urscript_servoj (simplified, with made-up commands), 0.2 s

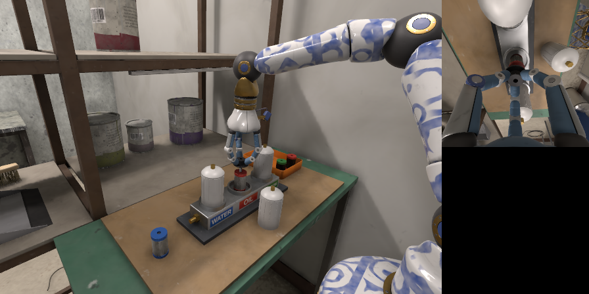R joints 50 39 68 93 -38 73 -117, 532 -40 170, 1 0 -100, -78 63 0, 20, tips 0 -18 145, 16 9 146, -15 8 146. Torso joints 471. Base. Camera 151 445 460, 64 -67 -38, -72 -70 3
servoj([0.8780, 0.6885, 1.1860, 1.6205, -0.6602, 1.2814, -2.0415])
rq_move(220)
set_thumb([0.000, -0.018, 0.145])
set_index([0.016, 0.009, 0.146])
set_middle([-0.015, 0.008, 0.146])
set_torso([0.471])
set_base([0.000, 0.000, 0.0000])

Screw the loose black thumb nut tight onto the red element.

servoj([0.8780, 0.6898, 1.1855, 1.6220, -0.6581, 1.2833, -2.0416])
rq_move(246)
set_thumb([0.000, -0.004, 0.138])
set_index([-0.003, -0.002, 0.135])
set_middle([0.003, -0.002, 0.135])
